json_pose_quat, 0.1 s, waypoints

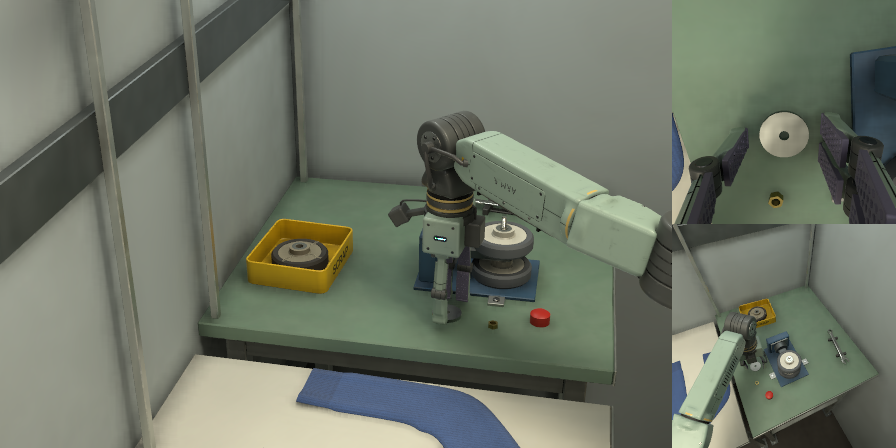R 760 -1 25, 0 0 -100, -24 -97 0, 58. Camera 726 1209 766, 14 -88 -45, -99 -14 -3
{"arm": {"position": [0.760, -0.001, 0.025], "rotation": [0.000, -0.993, 0.121, 0.002], "gripper": 0.058}}

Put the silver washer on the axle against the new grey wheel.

{"arm": {"position": [0.760, -0.001, 0.019], "rotation": [0.000, -0.993, 0.121, -0.005]}}
